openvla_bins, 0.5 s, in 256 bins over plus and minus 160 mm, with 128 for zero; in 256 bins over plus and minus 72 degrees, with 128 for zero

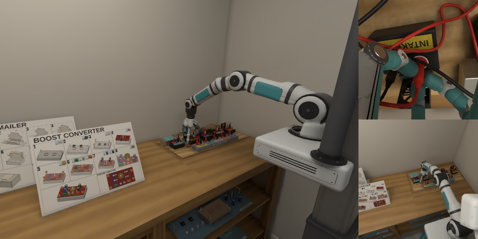R 76 120 1422, -2 91 42, -88 -22 42, 12, tips 0 -14 133, 113 -36 129, 8 11 133, -8 11 133, -113 -37 129. Base. Camera 570, 4 -96 -28

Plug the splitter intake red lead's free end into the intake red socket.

128 128 128 128 128 128 0 128 131 127 124 129 131 127 126 127 129 126 127 131 129 130 128 128 128
